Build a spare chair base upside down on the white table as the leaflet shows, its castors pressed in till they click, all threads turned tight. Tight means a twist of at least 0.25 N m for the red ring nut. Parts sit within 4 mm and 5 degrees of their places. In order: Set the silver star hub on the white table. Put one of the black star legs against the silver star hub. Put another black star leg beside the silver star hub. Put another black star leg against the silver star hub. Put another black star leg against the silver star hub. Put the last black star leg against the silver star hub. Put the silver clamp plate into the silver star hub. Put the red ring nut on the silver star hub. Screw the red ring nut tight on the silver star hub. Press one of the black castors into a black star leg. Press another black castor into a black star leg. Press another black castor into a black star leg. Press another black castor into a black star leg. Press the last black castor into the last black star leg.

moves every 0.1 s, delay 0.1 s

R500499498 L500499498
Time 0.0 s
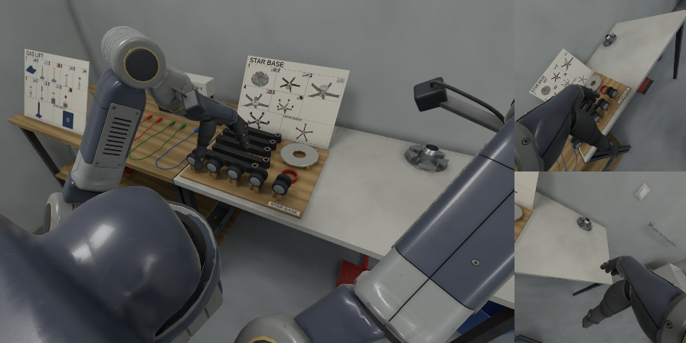C541 R578572313500600500576500565096t515488623i521606624m504606625r487607622l472604602e511572265 L485580358500600500424500435096t515512623i521394624m504394625r487393622l472396602e424591322 E550541

hold
R502498499501500500500
R505496499502501499500
R509493499503501499500e508501504
R513490499504502499500e515503507
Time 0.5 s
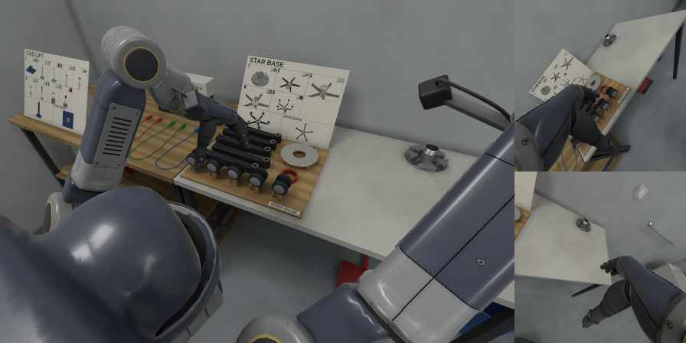C541 R579570314501600502576498565096t515488623i521606624m504606625r487607622l472604602e512571265 L485580358500600500424500435096t515512623i521394624m504394625r487393622l472396602e424591322 E550541

R517487499505502498500e518503508 L500499499
R520485499506502497500e520504508
R522483498507502497500e522504508
R525480497507503496500e525505508
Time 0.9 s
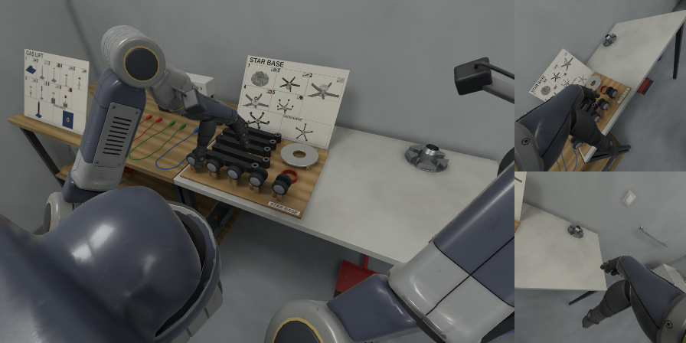C541 R587564314504599509578491562096t515488623i521606624m504606625r487607622l472604602e519573268 L485580358500600500424500435096t515512623i521394624m504394625r487393622l472396602e424591322 E550541

R527478496508503495500e529504508
R529477494508502494500e533506507
R530475492507502493500e537506506
R531474491507502492500e541506504
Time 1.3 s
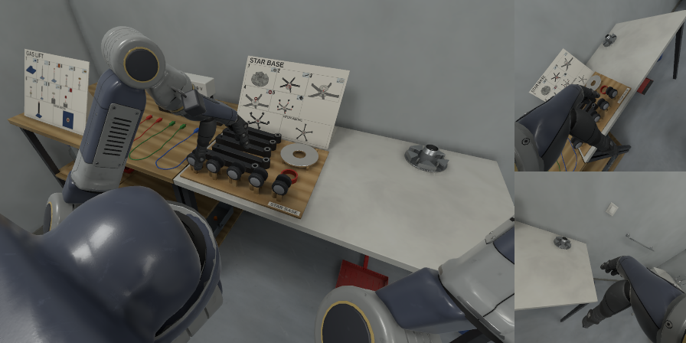C541 R602553313515597521579476557096t515488623i521606624m504606625r487607622l472604602e537575273 L484580358500600500424500435096t515512623i521394624m504394625r487393622l472396602e423591322 E550541

R531475490506502492500e543506502
R530476488505501491500e545506499
R529477487504501490500e548507495
R529479485503501489500e549507491
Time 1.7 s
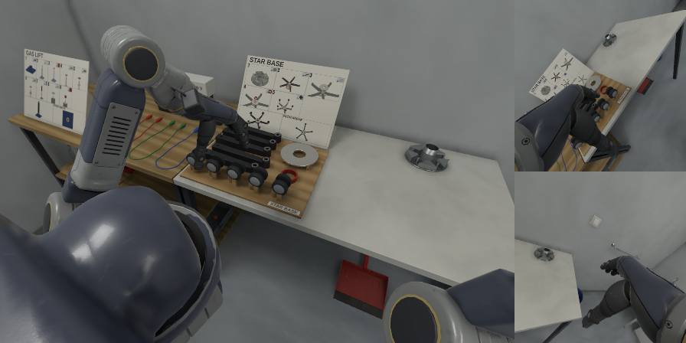C541 R614543310527592527576462553096t515488623i521606624m504606625r487607622l472604602e552576273 L484580358500600500424500435096t515512623i521394624m504394625r487393622l472396602e423591322 E550541

R528483484501500489500e549507487
R527487484498499490500e552506482
R526491484496499490500e552506477
R526497483495499491500e549506473
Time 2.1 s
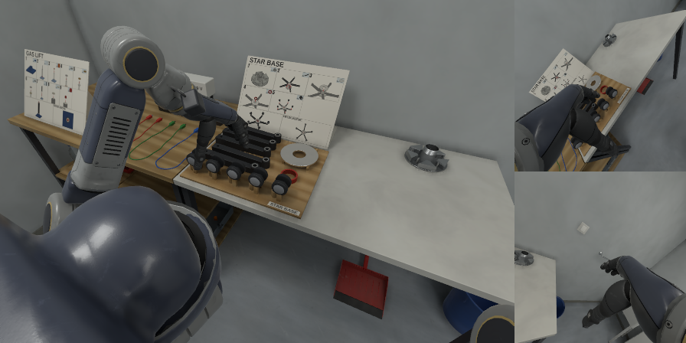C541 R627536303542587526569451554096t515488623i521606624m504606625r487607622l472604602e574579267 L484580358500600500424500435096t515512623i521394624m504394625r487393622l472396602e423591322 E550541

R525502482493499493500e548505468
R526505480492499494500e546502464
R527506477493498496500e542503460
R527505474495497498500e539499457
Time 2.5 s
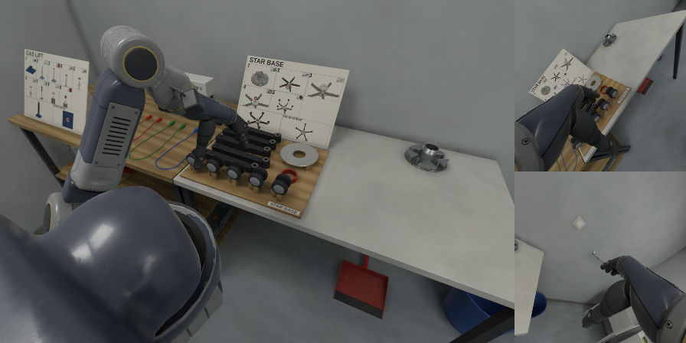C541 R639537296551584517562450560096t515488623i521606624m504606625r487607622l472604602e596581254 L484580358500600500424500435096t515512623i521394624m504394625r487393622l472396602e423591322 E550541

R527505471496498500500e535497455
R525506469497498501500e531496452
R522508467496498502500e527496449
R520511465495498503500e523495446
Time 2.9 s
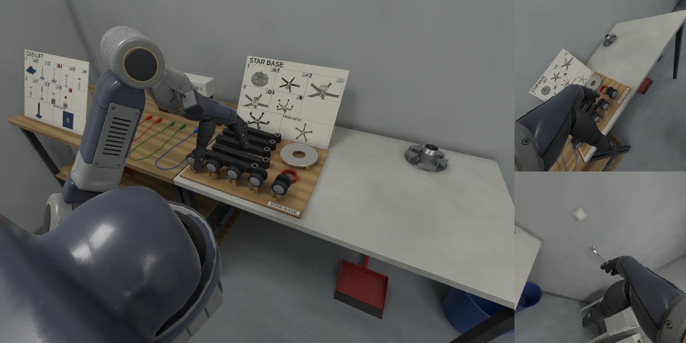C541 R651541283551585513560454566096t515488623i521606624m504606625r487607622l472604602e611580234 L484580358500600500424500435096t515512623i521394624m504394625r487393622l472396602e423591322 E550541

R518513463496498505500e517496448
R516515462496499506500e512496448
R513518462496500507500e508495447
R510519461496500508500e504495449
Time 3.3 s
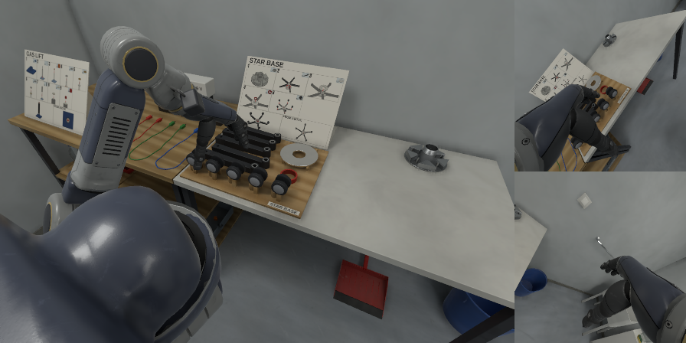C541 R658548267544590507562464570096t515488623i521606624m504606625r487607622l472604602e620578210 L484580358500600500424500435096t515512623i521394624m504394625r487393622l472396602e423591322 E550541

R507519461496500509500e500496453
R504519461497501509500e496495454
R502519462498501510500e493495455
R499518464498501510500e491496459
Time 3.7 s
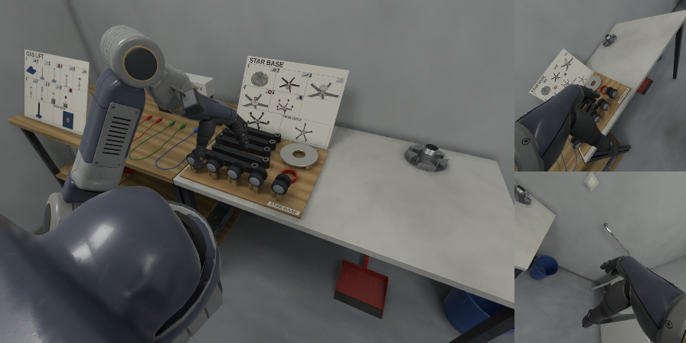C541 R661557250532595501567477571096t515488623i521606624m504606625r487607622l472604602e620576188 L484580358500600500424500435096t515512623i521394624m504394625r487393622l472396602e423591323 E550541

R498517466499502510500e490495464
R496516468499502510500e488495465
R495514470500502509500e487496468
R494512472500502508500e488497475
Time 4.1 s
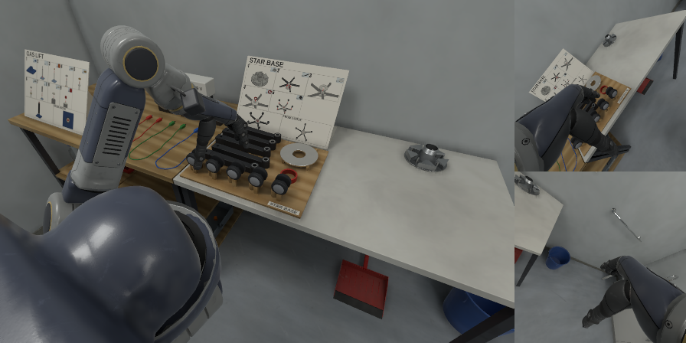C540 R659565236517599499571489569096t515488623i521606624m504606625r487607622l472604602e615574171 L484580358500600500424500435096t515512623i521394624m504394625r487393622l472396602e423591323 E550541

R493511476500502508500e488497477
R493510479501502507500e489497481
R494508482501502506500e490498484
R495506485501502505500e492497488
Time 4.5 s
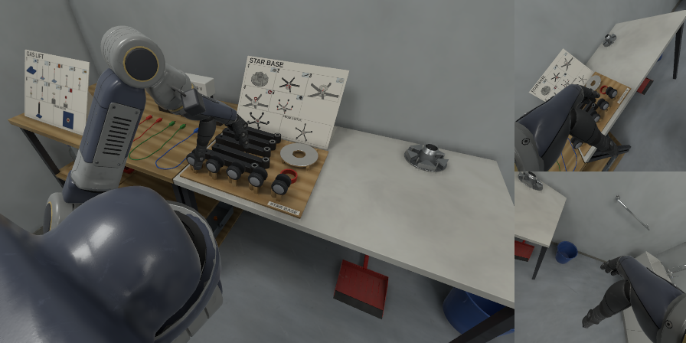C540 R656570225505600499575497567096t515488623i521606624m504606625r487607622l472604602e609573158 L484580358500600500424500435096t515512623i521394624m504394625r487393622l472396602e423591323 E550541

R495504488500501504500e494498491
R496503492500501503500e496498494
R498501495e496498494
Re498498497
